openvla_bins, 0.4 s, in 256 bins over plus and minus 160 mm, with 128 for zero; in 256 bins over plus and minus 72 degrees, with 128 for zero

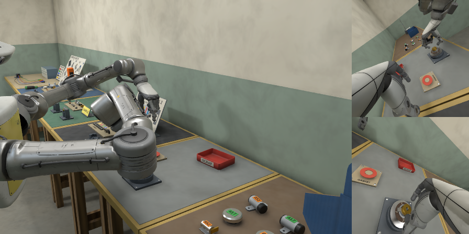R -127 155 1134, 1 96 29, 99 -6 15, 24, tips 15 23 122, 17 79 123, 7 47 80, -11 43 72. L -122 -3 1388, 2 96 28, -68 -19 71, 44, tips 12 -9 134, 16 -93 135, 7 -47 80, -10 -43 71. Base. Camera 556, -1 -96 -29

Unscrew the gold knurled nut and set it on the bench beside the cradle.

128 134 130 129 158 137 59 128 128 128 128 128 128 128 128 128 128 128 128 128 128 128 128 128 128 109 128 128 128 128 128 128 128 128 128 128 128 128 128 128 128
